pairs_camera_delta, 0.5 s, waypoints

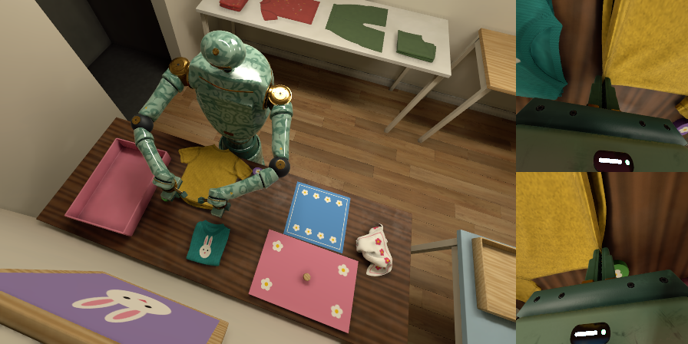R -411 118 1128, -5 42 90, -31 85 -42, 3. L -177 189 1108, -4 41 91, 30 -86 41, 4. Base. Camera 1124, 5 -42 -90

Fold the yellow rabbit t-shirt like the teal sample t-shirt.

R: position x=-1 y=+21 z=+6 rotation rx=+0.3 ry=-1.0 rz=-1.6 grip=-2 | L: position x=+0 y=+14 z=+1 rotation rx=-0.4 ry=-0.8 rz=-1.5 grip=-1 | base forward=+0 left=+0 turn_left=+0.0
